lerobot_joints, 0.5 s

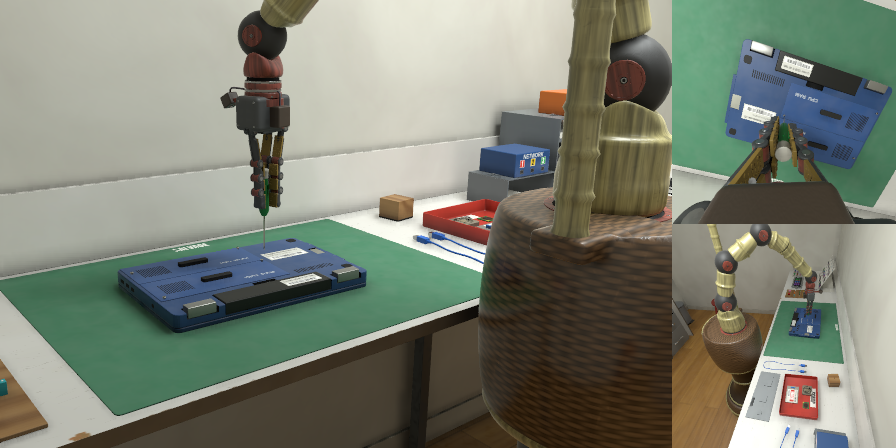R joints -30 16 35 87 0 42 -167, 526 290 155, -1 0 -100, -30 96 0, 13. Torso joints 260. Base. Camera -498 965 448, 74 -61 -27, -63 -78 2
{"j1.pos": -30.3, "j2.pos": 16.1, "j3.pos": 34.7, "j4.pos": 86.9, "j5.pos": 0.1, "j6.pos": 42.4, "j7.pos": -167.0, "grip.pos": 10, "t1.pos": 260.4, "forward.pos": 0.0, "left.pos": 0.0, "turn_left.pos": 0.0}

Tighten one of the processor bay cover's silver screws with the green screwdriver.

{"j1.pos": -30.1, "j2.pos": 18.2, "j3.pos": 35.3, "j4.pos": 85.7, "j5.pos": 0.1, "j6.pos": 41.0, "j7.pos": -167.2, "grip.pos": 1, "t1.pos": 260.4, "forward.pos": 0.2, "left.pos": 0.1, "turn_left.pos": 0.0}
